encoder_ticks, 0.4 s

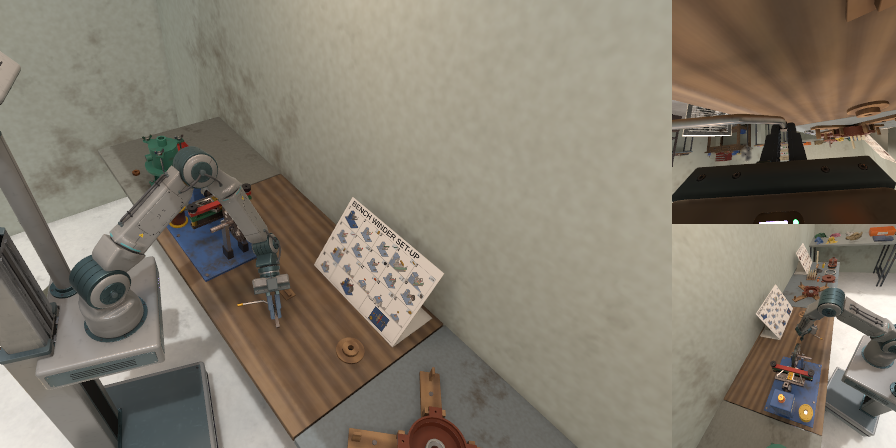R joints -31 51 -22 111 -47 50 -32, 504 -72 884, -4 -80 -59, 100 -6 1, 9. Torso joints 558. Base. Camera 325 -853 2033, 30 67 -68, 94 -33 9
1700,2627,1803,3315,1513,2613,1688,9,558,0,0,2048

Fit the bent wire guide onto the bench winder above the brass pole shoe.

1652,2429,1865,3406,1448,2515,1583,0,558,0,0,2048
